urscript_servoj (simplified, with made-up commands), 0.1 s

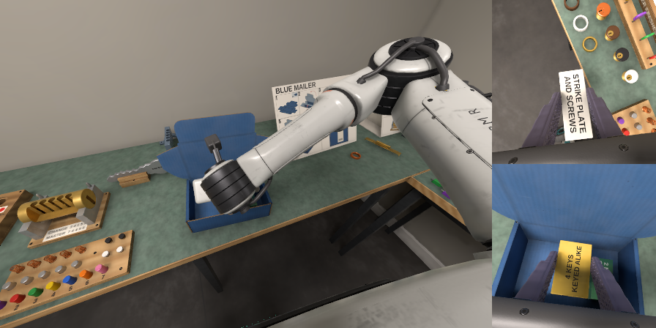R joints 103 17 -110 124 -125 84 -65, 453 -41 952, 62 -3 -79, -3 -100 1, 55. L joints 84 118 -74 115 -94 93 -105, 234 607 1006, 6 20 -98, 98 -19 3, 41. Torso joints 372. Base. Head -15 45. Camera 148 -21 1343, 68 -18 -71, -26 -97 0
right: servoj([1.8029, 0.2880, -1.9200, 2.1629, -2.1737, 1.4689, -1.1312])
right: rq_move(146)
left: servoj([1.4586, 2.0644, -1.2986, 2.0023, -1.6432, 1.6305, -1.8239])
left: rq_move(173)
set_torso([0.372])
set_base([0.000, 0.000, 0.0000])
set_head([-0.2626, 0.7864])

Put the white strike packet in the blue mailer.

right: servoj([1.7532, 0.2779, -1.9683, 2.1489, -2.2436, 1.4489, -1.1040])
right: rq_move(165)
left: servoj([1.4806, 1.9990, -1.3026, 2.1184, -1.6586, 1.6186, -1.7906])
left: rq_move(252)
set_base([0.000, 0.000, 0.0002])
